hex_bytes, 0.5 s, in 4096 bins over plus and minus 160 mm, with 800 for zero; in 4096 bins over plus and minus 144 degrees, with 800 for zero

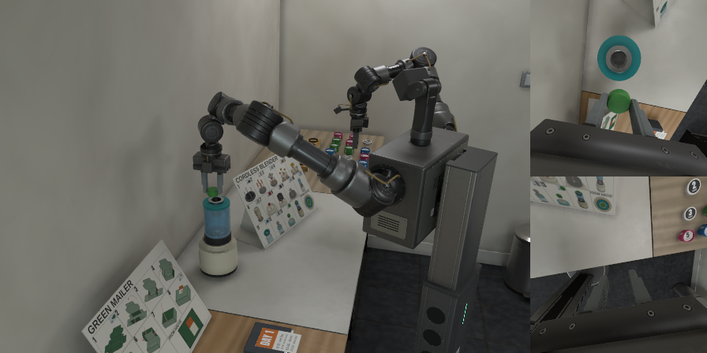R 370 768 2001, 0 100 0, 22 0 98, 36. L -170 744 1524, -1 100 0, 96 0 -26, 38. Base. Camera 1092, 0 42 91, 100 0 0

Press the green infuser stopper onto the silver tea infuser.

7FF804801800800800AC8A5D73E985800800800FF4800800800
